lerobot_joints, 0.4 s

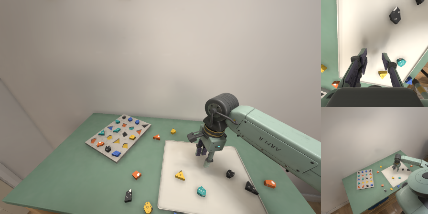R joints 89 102 -70 127 -68 97 -61, 552 -132 63, 0 1 -100, -97 -24 0, 40. Torso joints 581. Base. Camera 245 10 491, 84 10 -54, 11 -99 0
{"j1.pos": 88.7, "j2.pos": 102.3, "j3.pos": -70.3, "j4.pos": 127.5, "j5.pos": -68.0, "j6.pos": 97.2, "j7.pos": -61.3, "grip.pos": 34, "t1.pos": 581.0, "forward.pos": 0.0, "left.pos": 0.0, "turn_left.pos": 0.0}

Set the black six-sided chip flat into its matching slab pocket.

{"j1.pos": 99.5, "j2.pos": 101.3, "j3.pos": -72.5, "j4.pos": 123.2, "j5.pos": -70.9, "j6.pos": 98.3, "j7.pos": -90.0, "grip.pos": 34, "t1.pos": 581.9, "forward.pos": -0.1, "left.pos": -0.1, "turn_left.pos": 0.0}
